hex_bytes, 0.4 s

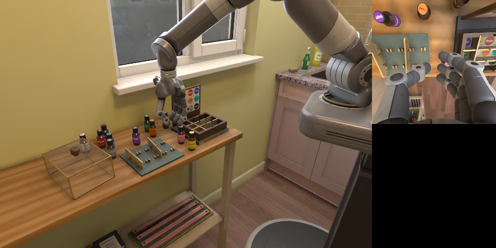R -60 423 873, 3 100 2, 81 -3 59, 14, tips 0 -19 176, 30 18 178, 0 17 178, -30 18 178. Base. Camera 543, 0 45 89, 100 1 0

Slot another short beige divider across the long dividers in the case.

7A84169597387FC8D4E84800800800800800800800800800800800800800800800
